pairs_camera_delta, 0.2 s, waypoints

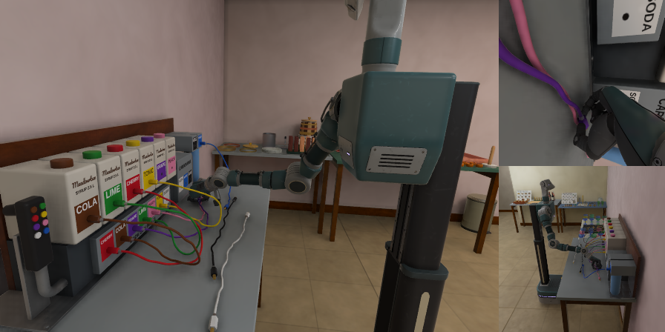R -236 164 1278, -9 52 85, -99 1 -11, 3, tips 16 33 106, 19 59 108, 6 44 65, -10 41 58, -21 40 53. Base. Camera 1290, 3 -97 -23

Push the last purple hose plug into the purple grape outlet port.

position x=+0 y=+0 z=+1 rotation rx=+0.0 ry=+0.1 rz=+0.0 grip=-3 thumb thumb_x=+4 thumb_y=+20 thumb_z=-11 index index_x=+4 index_y=-21 index_z=-14 middle middle_x=+0 middle_y=+0 middle_z=-2 ring ring_x=+0 ring_y=+0 ring_z=-1 little little_x=+0 little_y=+1 little_z=-2 | base forward=+0 left=+0 turn_left=+0.0
